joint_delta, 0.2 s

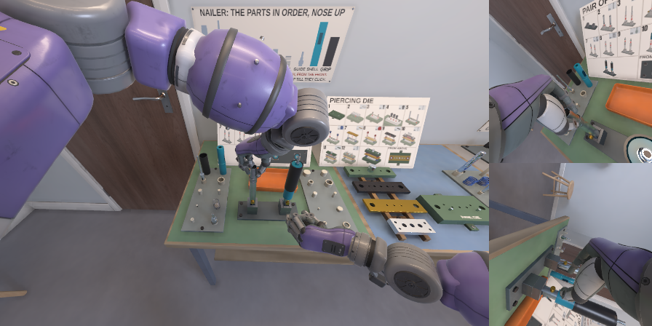R joints 96 69 -111 126 -99 -12 79, 434 -89 885, 87 37 -34, -39 92 0, 18, tips 15 24 124, 15 70 126, 6 44 74, -10 40 66. L joints 142 10 -116 101 89 -95 146, 494 43 980, 0 -1 -100, -49 -87 1, 10, tips 15 -34 124, 24 -58 125, 6 -60 124, -10 -44 56. Torso joints 409. Base. Head 10 42. Camera 176 14 1296, 73 13 -67, 17 -99 0

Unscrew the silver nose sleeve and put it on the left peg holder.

R500499501500502501498499t500500500i500500500m500500500r500500500 L474443493350646420662490t503482494i498509497m500508496r500500500
